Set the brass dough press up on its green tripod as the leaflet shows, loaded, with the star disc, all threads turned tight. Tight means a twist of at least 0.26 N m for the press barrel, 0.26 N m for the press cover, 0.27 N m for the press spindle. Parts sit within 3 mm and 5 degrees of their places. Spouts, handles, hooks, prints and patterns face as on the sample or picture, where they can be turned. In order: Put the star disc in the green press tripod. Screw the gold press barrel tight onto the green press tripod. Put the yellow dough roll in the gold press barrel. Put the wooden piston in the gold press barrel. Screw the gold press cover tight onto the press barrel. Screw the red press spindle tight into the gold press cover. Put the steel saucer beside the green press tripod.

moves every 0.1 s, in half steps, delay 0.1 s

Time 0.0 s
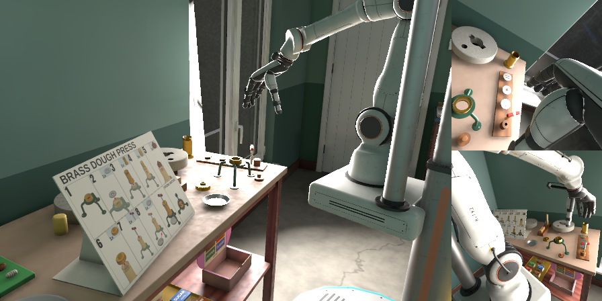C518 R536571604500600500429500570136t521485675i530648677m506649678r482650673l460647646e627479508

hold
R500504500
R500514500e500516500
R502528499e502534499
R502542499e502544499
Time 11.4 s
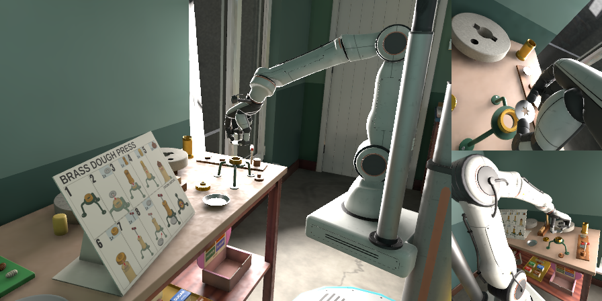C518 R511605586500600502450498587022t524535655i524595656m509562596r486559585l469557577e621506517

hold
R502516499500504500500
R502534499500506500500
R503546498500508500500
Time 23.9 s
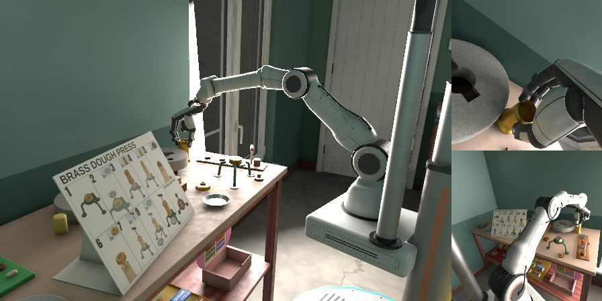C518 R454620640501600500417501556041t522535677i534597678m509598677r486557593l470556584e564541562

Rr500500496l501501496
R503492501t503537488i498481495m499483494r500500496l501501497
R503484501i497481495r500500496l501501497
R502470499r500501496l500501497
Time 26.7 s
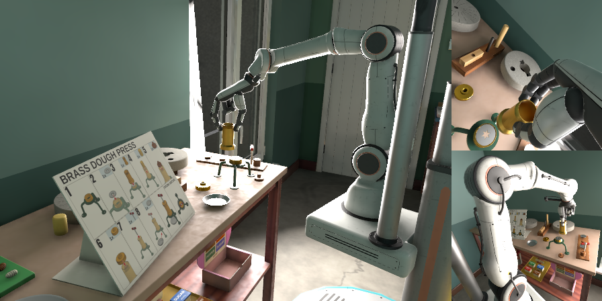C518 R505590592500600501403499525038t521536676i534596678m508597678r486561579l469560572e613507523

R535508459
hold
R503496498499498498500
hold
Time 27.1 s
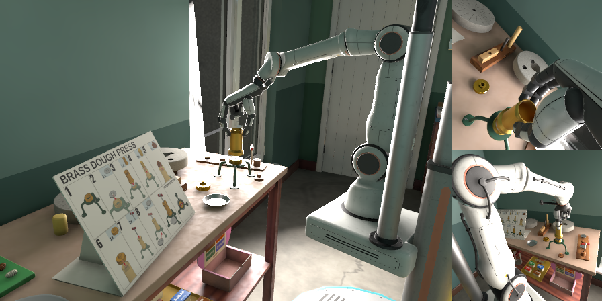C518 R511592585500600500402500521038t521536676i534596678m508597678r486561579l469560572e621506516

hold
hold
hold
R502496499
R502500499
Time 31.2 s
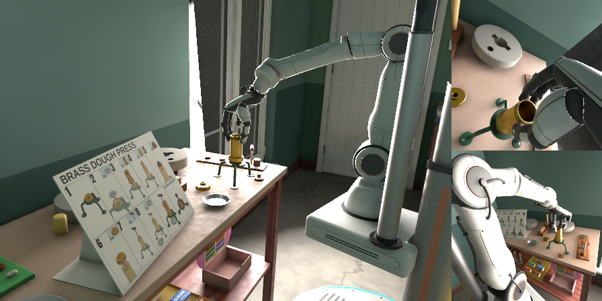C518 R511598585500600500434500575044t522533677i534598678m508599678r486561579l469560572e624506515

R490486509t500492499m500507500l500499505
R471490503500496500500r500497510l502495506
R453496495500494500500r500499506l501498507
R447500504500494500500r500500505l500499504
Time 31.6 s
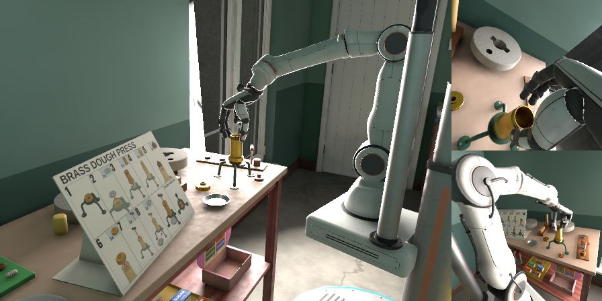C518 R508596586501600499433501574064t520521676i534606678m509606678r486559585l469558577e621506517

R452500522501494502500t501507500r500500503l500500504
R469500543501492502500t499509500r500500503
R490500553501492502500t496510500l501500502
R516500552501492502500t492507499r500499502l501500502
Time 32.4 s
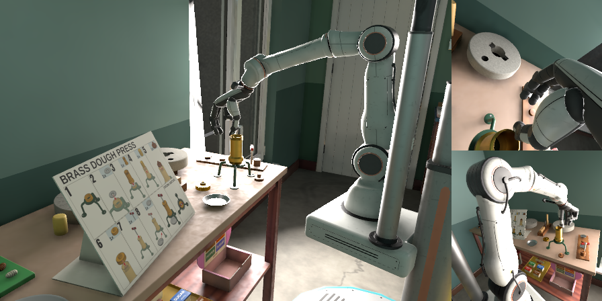C518 R502596598501600499426501567049t519536675i534606678m509607678r486557594l470556584e612507523

R537502458500492500500t500490502
R516500448500494500500t503493501
R495500446500494500500t505496501
R471500454500494500500t507498500
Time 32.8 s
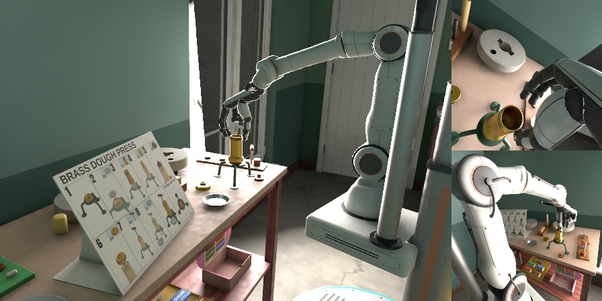C518 R510596591500600500422500563061t514524677i534606678m509607678r486557594l470556584e620506517

R456500467499494498500t508501500
R448500491499492498500t507505500
R448500513498492501500t504508500
R461500536499492503500t501509499
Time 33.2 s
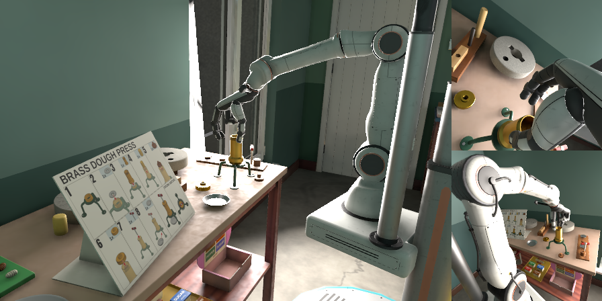C518 R502597584501600500419501559067t523518677i534606678m509607678r486557594l470556584e618506519

R478500549501492502500t497510499
R504500553501492502500t492507499
R526500550501492502500t489503500
R547500534501492502500t488496500
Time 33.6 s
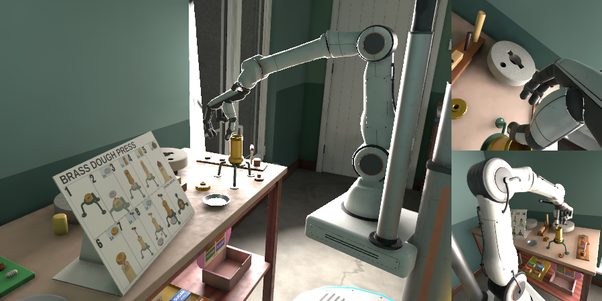C518 R496597592501600500416501555052t530533676i534606678m509607678r486557594l470556584e610507524

R556502511500492500500t491491501
R556502486498492501500t496489501
R550502466500492500500t500489501
R530500448500494500500t503491501
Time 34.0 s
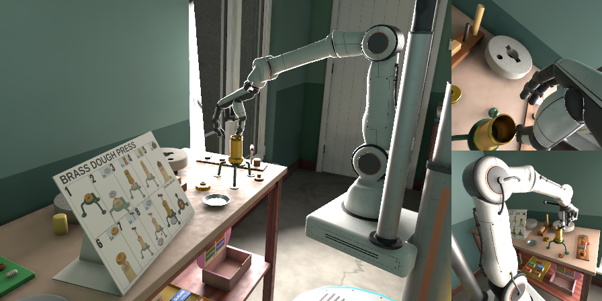C518 R506597596500600499413501550054t515531676i534606678m509607678r486557594l470556584e615506521

R507500439500494500500t504494501
R479500444499494498500t504499501
R456500457499492498500t503502500
R444500482499492498500t502504500
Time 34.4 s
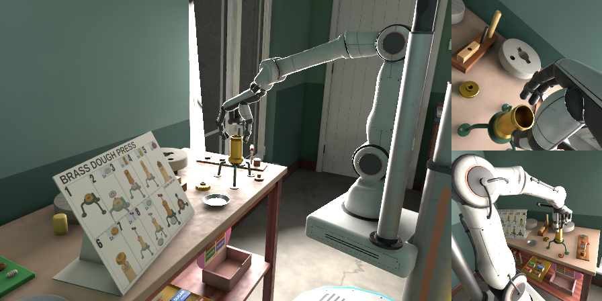C518 R508597584500600500411500546063t519522677i534606678m509607678r486557594l470556584e621506516

R441500506498494501500
R449498532498494501500t500506500
R466500550500492500500t498507499
R494500559501492502500t496505499
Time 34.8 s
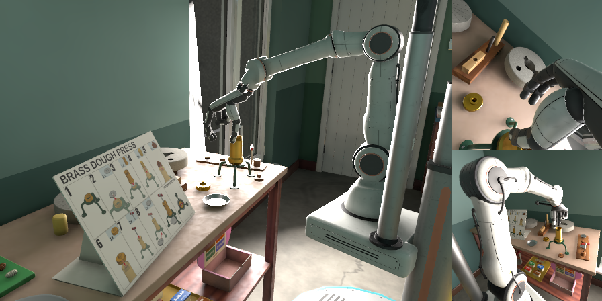C518 R495597585502600499409502541060t526525677i534606678m509607678r486557594l470556584e610507524

R520500561499492503500t493502499
R546500546499492503500t494497500
R560500525501492502500t495493501
R564500495501492502500t498491501
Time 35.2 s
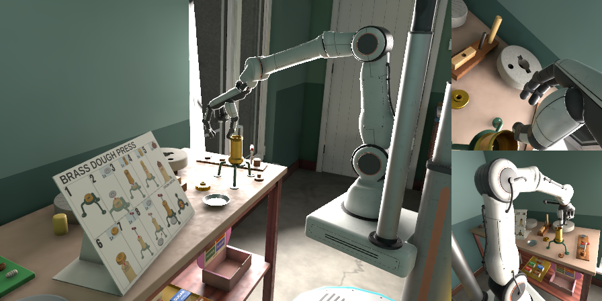C518 R498597595501600499407501536050t521535675i534606678m509607678r486557594l470556584e609507526

R558500471501494502500t500491501
R546498450500494500500t502493501
R533498439499494498500
R518498459499496498500t502500500
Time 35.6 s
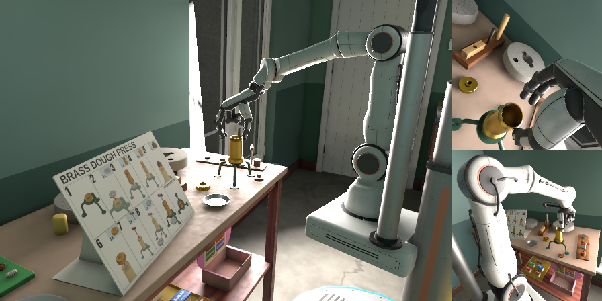C518 R509597590500600500405500531060t518525677i534606678m509607678r486557594l470556584e618506519

Rt502503500
R500498500
hold
Rt501503500i499497500m500497500
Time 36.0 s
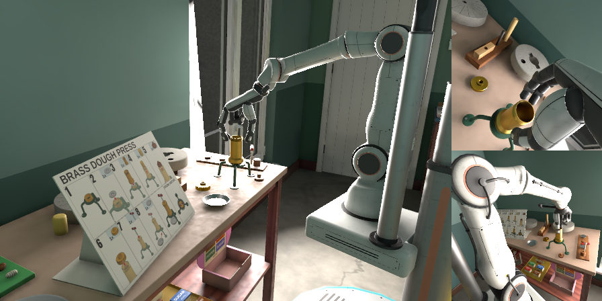C518 R511597585500600500404500529059t521526677i534606678m509607678r486557594l470556584e621506516

Rt500505500i499494500m500495500
Rt500505500
Rt500505500i500495500m500495500
Rt500505500i500495500m500495500
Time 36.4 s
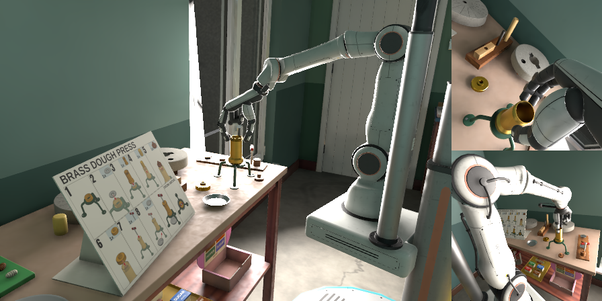C518 R511597585501600499404501529050t521530677i533601678m508602678r486557594l470556584e621506516

Rt500505500i500495500m500495500
Rt500505500i500499500m500495500
Rt500501500i500498500m500499500
Rt501511497i499493498m500495498r500500498l500500498
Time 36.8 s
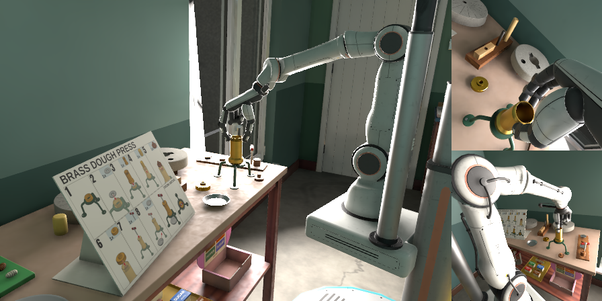C518 R511597585501600500404501529043t521534677i534599679m509599679r486557594l470556584e621506516

Rt502520494i499488497m500491496r500500496l500500496
R503500501500502500500t501519495i499489497r500500496l501500496
R503498501500516500500t502521495i499489498m500490497r500500496l501501496
R502498499500532500500t502523494i498487497m500489496r500500496l501501496
R502498499500538500500t502526493i498486497m500487496r500500496
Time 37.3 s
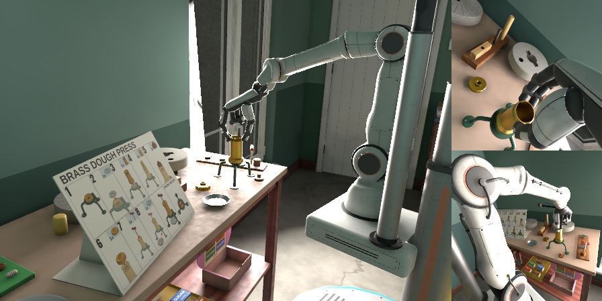C518 R511597585501600499407501537040t521536676i534597678m509598678r486557589l470556580e621506516

R503498501502538499500t503526493r499501496l500501497
R503498501502538499500r499501496l500501497
R502498499502540499500t504526493r500501496l500501497
R502498499500540500500
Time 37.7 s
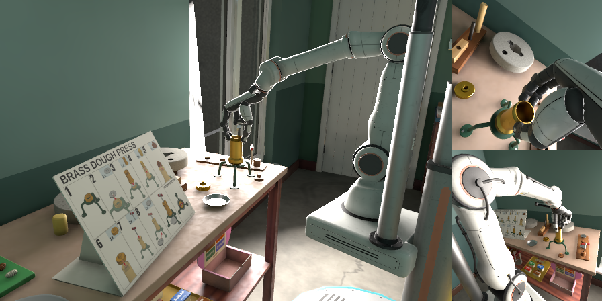C518 R511597585500600499421501561039t520536676i534597678m509598678r486558584l470558575e624507514

R503498501500540500500t505526493r500501497l500501498
R503498501502540499500t506523494i498488497m499488496r499502498l500501498
R504498502501538497500t508526493i497487496m499486495l500501498
R504498502499530498500t510526493r499502499l500501499
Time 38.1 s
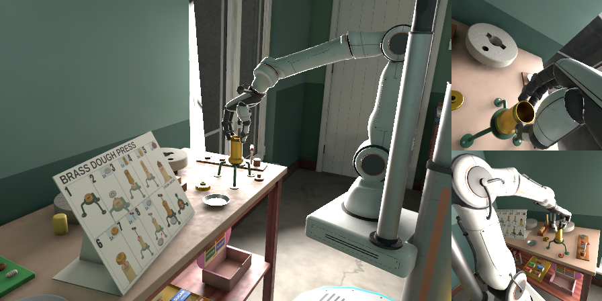C518 R511597585500600500442500581039t516537676i535596678m509598678r486559580l469559573e624506515

R501498502500522500500t511526493r500502499
R503498501502516499500t514526494
R503498501500496500500
Rt516526494
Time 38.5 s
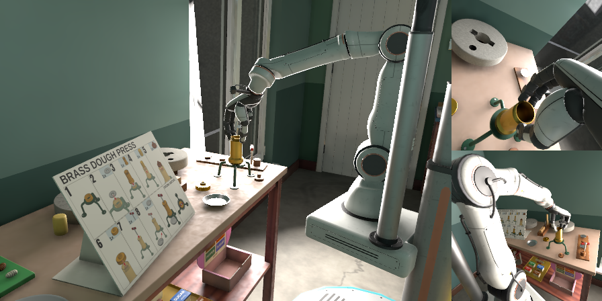C518 R511597585500600500452500588038t514537676i535595678m510598678r486561580l469560572e622506516

hold
Rt515526493i497487497
hold
R502498499500502500500t511519496i497491498m499491497
R500498500500494500500t503505499i499497499m500497499
R501498502500486500500t500499500i500501500m500501500
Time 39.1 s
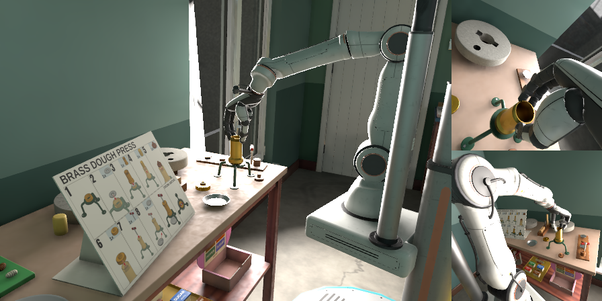C518 R511597585500600500448500585039t516537676i535596678m509597678r486561579l469560572e623506516

R503498501500484500500t500499500
R502494499500488500500t499499500i500502500m500502500
R502472499498494501500t499498500i500502500m500503500
R501450502t500494500i500506500m500506500r500499502l500499502
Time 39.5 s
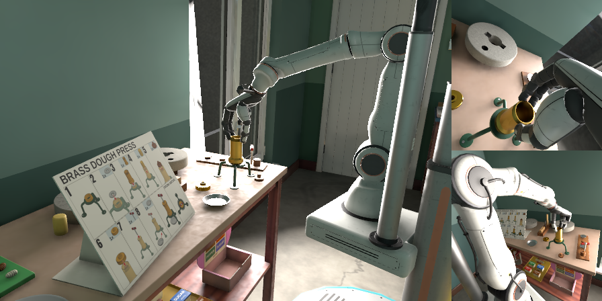C518 R511597585500600500439501579043t517534676i535599678m509599678r486561580l469560572e624506515

R503440501t503494500i499506500m500507500r500496505l501498505
R502448499t504495500m500504500r500497509l502495506
R502468499t504498500m500501500r500499506l501499506
Rm500499500r500500504l500499503
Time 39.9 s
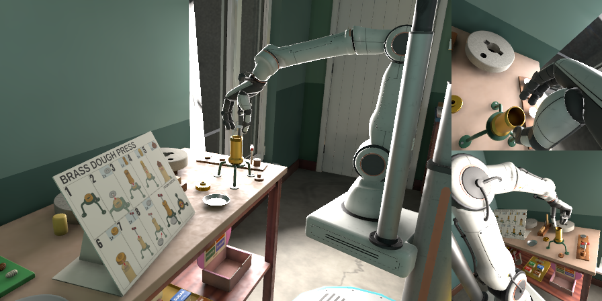C518 R511586585500600499438500579056t519528676i534605678m509606678r486558585l469557576e626507514

Rr500500503l500500502
Rr500500503l500500502
Rr500500503l501500502
Rr500500503l501500502
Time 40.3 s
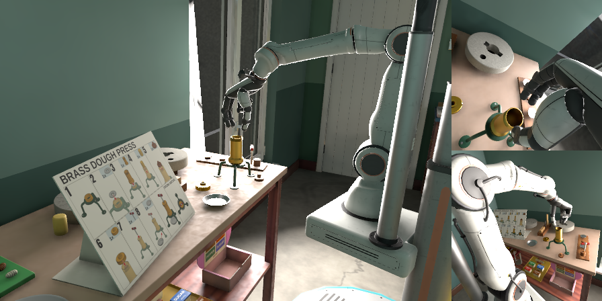C518 R511585585500600499438501579056t521528676i534605678m509605678r486558590l469556580e626507514

R501500502r500500503l500500502
R499500503r500499502l500500502
Rl500500502
hold
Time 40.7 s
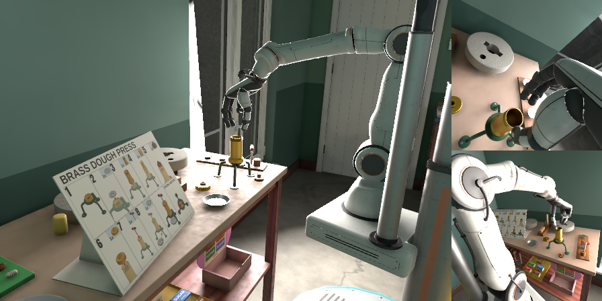C518 R511585585500600499438501579056t521528676i534605678m509605678r486557593l469556583e626507514

hold
R489486491500494500500t501503500i500497500m500497500
R472470480499488498500i500498500m500499500
R455456473498484497500t501511499i499494499m500495499r500501497l501500498
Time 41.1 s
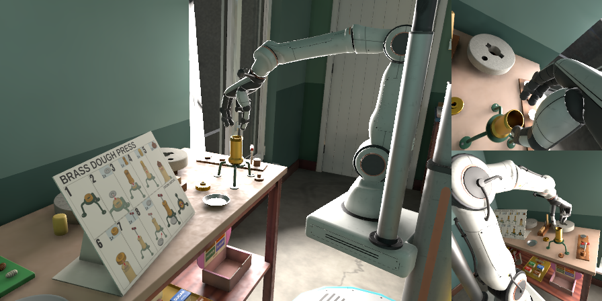C518 R509583584500600499436501577054t521529676i534604678m509604678r486557594l469556584e626507514

R444448468498480497500t500502500i500498500m500498500r499500500l501499500
R442444464498478497500t500507499i499495499m500495499r500500499l501500499
R441440463496478498500t500497501i500501501m500500501r500500502l500500501
R441442463496480498500l500500501
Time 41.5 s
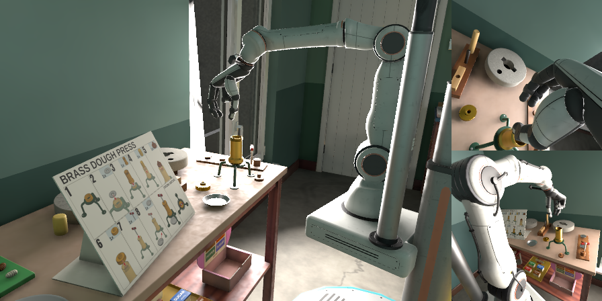C518 R496570575504600498424505565042t522536676i533599677m509600677r486557593l470556583e617506519

R442444464496480498500
R454454471496482498500
R467464479497486499500
R483480490
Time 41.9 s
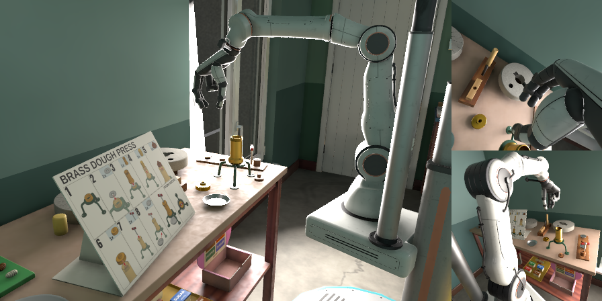C518 R486561569507600497417507555047t522532677i533601678m509601678r486557594l470555585e609507521

R495492496
R503498501498500501500
hold
hold
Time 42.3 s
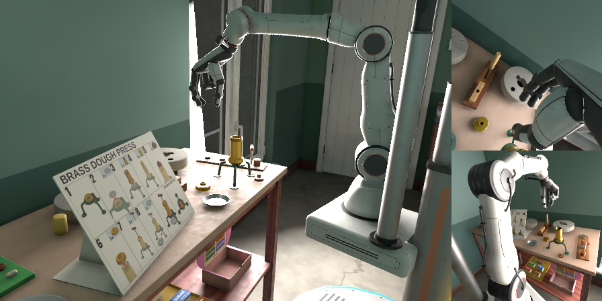C518 R484560568507600496416508554047t522532677i533601678m509601678r486557594l470555585e607507522

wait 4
R504498499
hold
hold
hold
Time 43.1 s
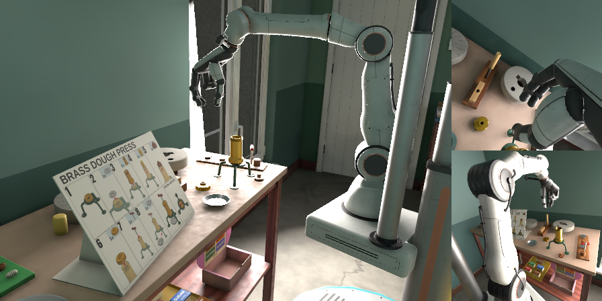C518 R484560568507600496416508554047t522532677i533601678m509601678r486557594l470555585e607507522

B500503500
B499510500
B498520500
B497531500
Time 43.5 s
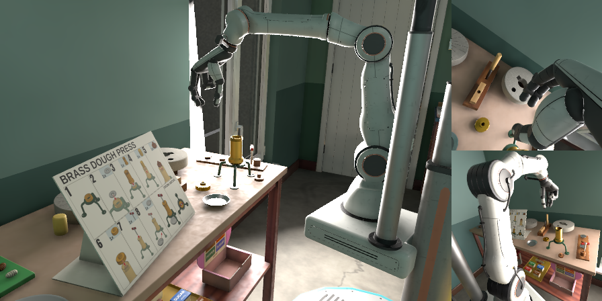C518 R483560566506600496416508554047t522532677i533601678m509601678r486557594l470555585e606507521

B496542499
B495551499
B494557499
B494561500
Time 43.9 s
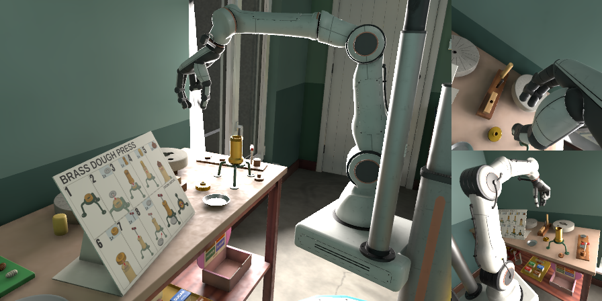C518 R469560549507600496416508554047t522532677i533601678m509601678r486557594l470555585e592507503

B494565499
B494568499
B494567499
B494564500
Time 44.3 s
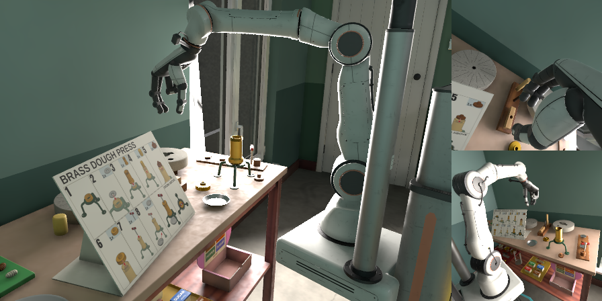C518 R453560530507600496416508554047t522532677i533601678m509601678r486557594l470555585e578507486

B494559499
B494553499
B495546499
B497537500
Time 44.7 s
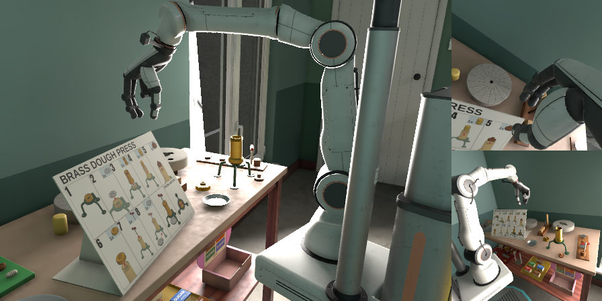C518 R436560508507600496416508554047t522532677i533601678m509601678r486557594l470555585e559507462

B498527500
B498516500
B499507500
hold
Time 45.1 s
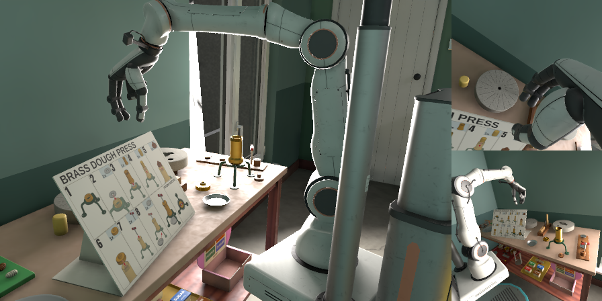C518 R431560502507600496416508554047t522532677i533601678m509601678r486557594l470555585e554507456

R501498502
hold
hold
hold
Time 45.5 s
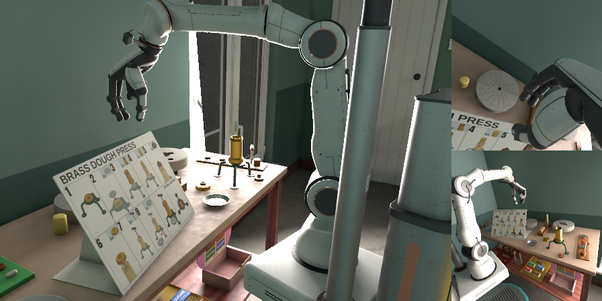C518 R431560503507600496416508554047t522532677i533601678m509601678r486557594l470555585e553507456

hold
R478506496500496500500
R450516490499492498500
R428534483498488497500
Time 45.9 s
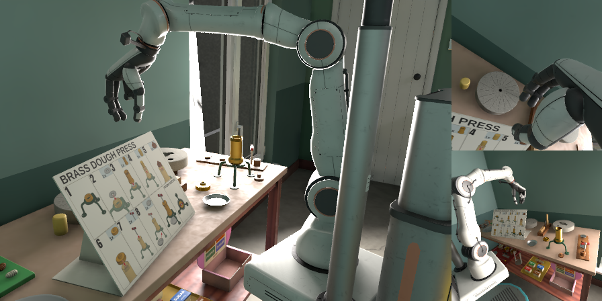C518 R427560502507600496415508553047t522532677i533601678m509601678r486557594l470555585e552507456

R419546477499486498500
R423560472499484498500
R433570468499484498500
R442580467497486499500
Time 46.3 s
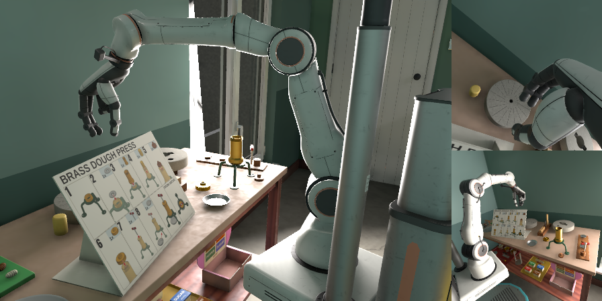C518 R411572497511599496410512543047t522532677i533601678m509601678r486557594l470555585e537511460

R448584465498486501500
R453586466498486501500
R455586465498486501500
R455584465498486501500
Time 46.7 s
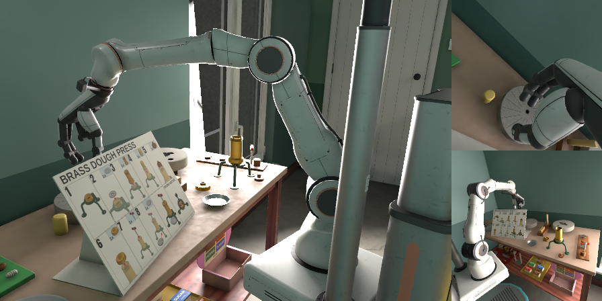C518 R399590489513599496407514533047t522532677i533601678m509601678r486557594l470555585e525516461

R452586465499484498500
R449582467499484498500
R450580469498486501500
R458568473498488501500
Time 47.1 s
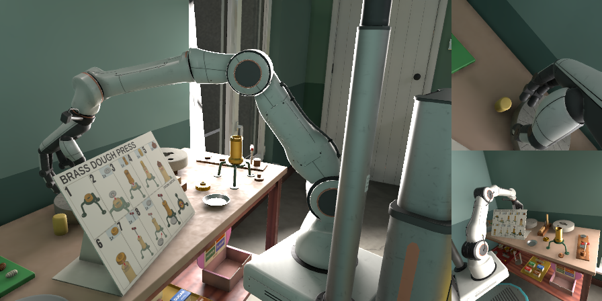C518 R387611481517599497404517520047t522532677i533601678m509601678r486557594l470555585e510526462

R470552477498492501500
R484526487499496503500
R498506497
hold
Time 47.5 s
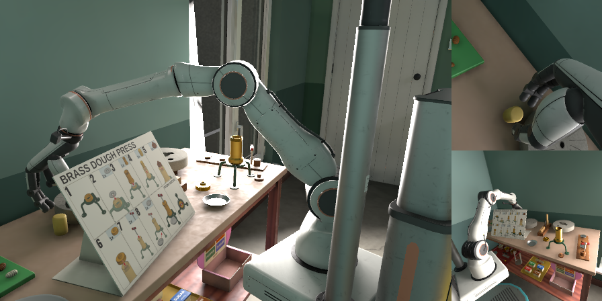C518 R382618478517599498403517516047t522532677i533601678m509601678r486557594l470555585e505530462

hold
R500518500
R500538500
R502548499
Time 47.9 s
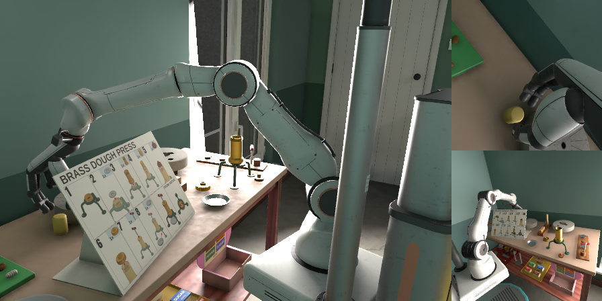C518 R382621478516599497403516517047t522532677i533601678m509601678r486557594l470555585e505530462

R504542499
R503524501
R503506501
hold
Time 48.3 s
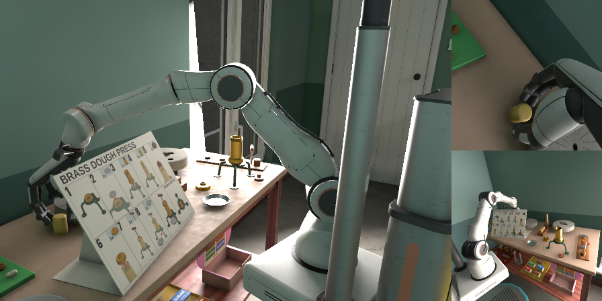C518 R382629478516599497403516516047t522532677i533601678m509601678r486557594l470555585e504532462

hold
Rt500503500i500496500m500497500
Rt500506500i500494500m500494500
Ri500493500
Rt500505500i500493500m500494500
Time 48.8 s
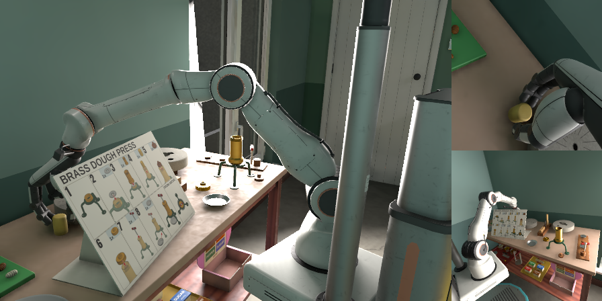C518 R382629478516599497403516517042t522535677i533598679m509598678r486557594l470555585e504532462

Rt500504500i500493500m500494500
Rt500504500i500493500m500494500
Rt500499500i500499500m500494500
Rt500503499i500496499m500499499
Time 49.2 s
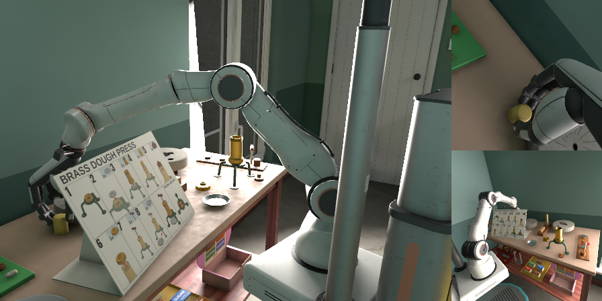C518 R382629478516599497403516517032t521538677i534592679m509591678r486557594l470555585e504532462

Rt500507498i500495498m500498498r500500498l500500498
Rm500500499r500500496l501500496
Rt501506499i499497499r500500496
R502488499m500499500r500500496l501501496
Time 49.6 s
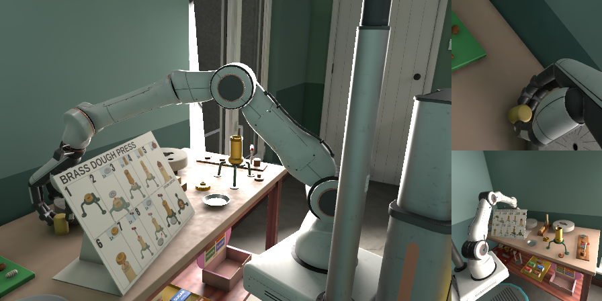C518 R382629478516599497403516517030t521539677i534590678m509590678r486557592l470555583e504532462

R502476499i499497499r500501497
R503460501r500501497l500501498
R503454501
R501450502
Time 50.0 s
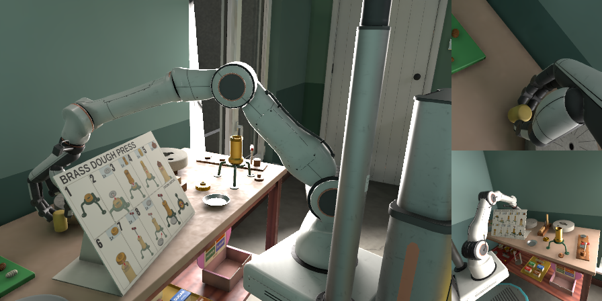C518 R382625478516599497403516517029t521540676i534590678m509590678r486558588l470557579e505531462

R503456501m500498499r499501498l500500499
R503472501i499496499
hold
hold
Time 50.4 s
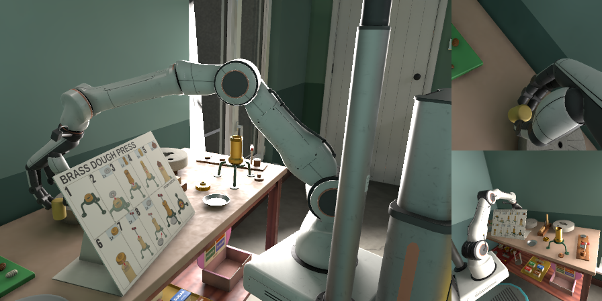C518 R382616478516599497403516517028t521540676i534590678m509590678r486558586l469557578e506530462

Rl501501499
R507494500t501505499r500501499
R524478500500504500500
R543460507500510500500
